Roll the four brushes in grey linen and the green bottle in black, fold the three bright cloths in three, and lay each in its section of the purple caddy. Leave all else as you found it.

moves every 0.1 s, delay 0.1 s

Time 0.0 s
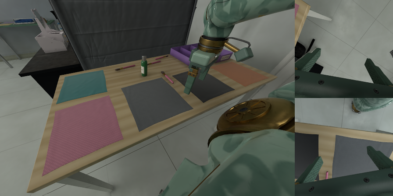C544 R545557325501600500429500429110e601484283 L362542238501600500429500429110e388508174 E454544

hold
L500499500 E511508
E536526
E566548
R501499499 E586563
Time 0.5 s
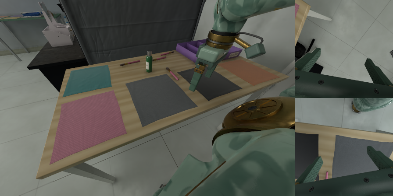C548 R553556321501600499424500435110e605482276 L364541250501600500424500435110e384507184 E459548

E586563
E563547
hold
L500500499
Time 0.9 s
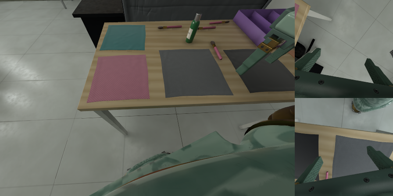C562 R581551302500600499407500464110e614478242 L378536297500600499407500464110e376502228 E478562

hold
hold
hold
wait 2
B501495502
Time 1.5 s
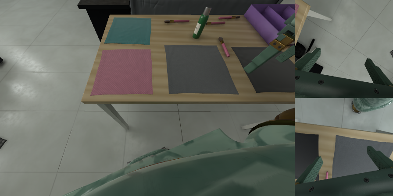C563 R583551300500600499406500467110e615477239 L380536301500600499406500467110e376502232 E480563

B504484508
B507471515
B510459521
B512449525
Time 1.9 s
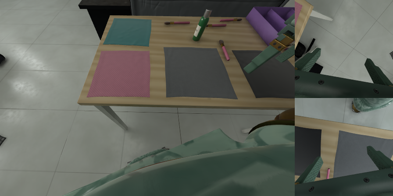C563 R583551300501600499406500467110e615477239 L380536301500600499406500467110e376502232 E480563

B513444528
B514442529
R500500500 B514445528
B512450525
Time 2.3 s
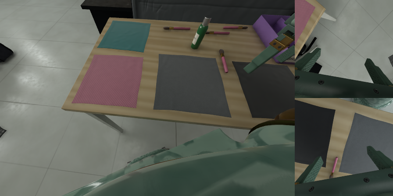C563 R583551300500600499406500467110e614477239 L380536301500600499406500467110e376502232 E480563

B510459520
B507471514
B503485507
hold
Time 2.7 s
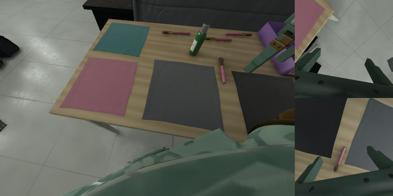C563 R582551300500600499406500467110e614477239 L380536301500600499406500467110e375502232 E480563

hold
hold
hold
E496497
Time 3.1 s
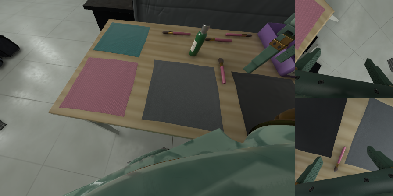C563 R583551300500600499406500467110e614477239 L380536301500600499406500467110e376502232 E480563

E477483
E450464
E428448
E427448
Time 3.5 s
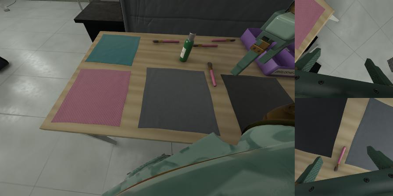C556 R570553311500600499413500452110e612479256 L370538278500600499413500451110e378504209 E470556

E448463
hold
hold
hold
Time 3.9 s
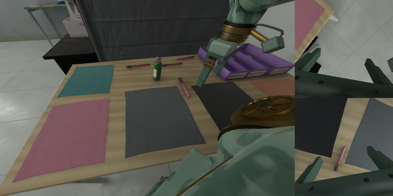C549 R555556321501600499422500437110e606482274 L364541253501600500423500437110e384507186 E460549

hold
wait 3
R500500501500500501500
R499500504501498505500
R497501510501497511500e514515500
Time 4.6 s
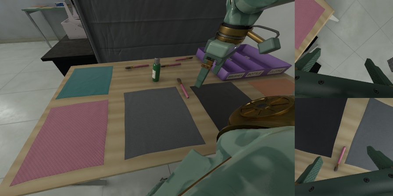C549 R554556321500600499423500436110e606482275 L364541252501600500423500436110e384507186 E460549

R496502516502495516500e518523501
R494503522504493520500e523532503
R491504526507490523500e525540506
R489505530509489524500
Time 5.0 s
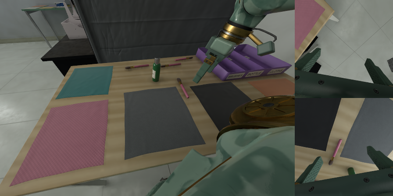C549 R552557329473596503432483429110e616497276 L364541252501600500423500436110e384507186 E460549

R486507533511488524500
R482508535513487524500
R478508535515486522500e508549522
R476508534516487518500e502545525
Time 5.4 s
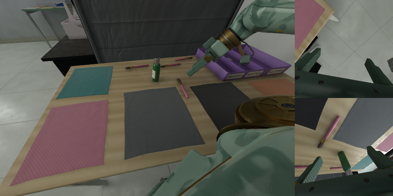C549 R545561344439579509455476414110e623518284 L364541252501600500423500436110e384507186 E460549

R475508531516488514500e497537526
R475506528516490511500e494531525
R477504523515492509500e493522521
R481503517512493506500e493514517
